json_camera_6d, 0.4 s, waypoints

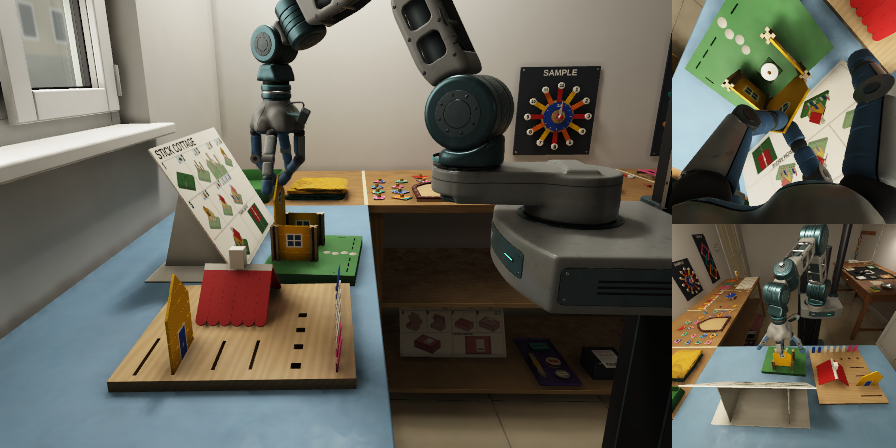R -120 -97 1005, -1 95 30, -99 -4 11, 0, tips 0 -7 156, 97 0 156, 0 9 157, -108 0 151. Base. Camera 382, -1 -96 -29
{"arm": {"position": [-0.120, -0.097, 1.005], "rotation": [-0.116, 0.297, -0.948, -0.993, -0.044, 0.108], "gripper": 0.000, "thumb": [0.000, -0.007, 0.156], "index": [0.097, 0.000, 0.156], "middle": [0.000, 0.009, 0.157], "ring": [-0.108, 0.000, 0.151]}, "base": [0.000, 0.000, 0.000]}

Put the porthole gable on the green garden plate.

{"arm": {"position": [-0.120, -0.064, 1.015], "rotation": [-0.116, 0.298, -0.947, -0.993, -0.046, 0.108], "gripper": 0.000, "thumb": [0.000, 0.010, 0.145], "index": [0.097, 0.000, 0.155], "middle": [0.000, -0.020, 0.136], "ring": [-0.109, 0.000, 0.150]}, "base": [0.000, 0.000, 0.000]}
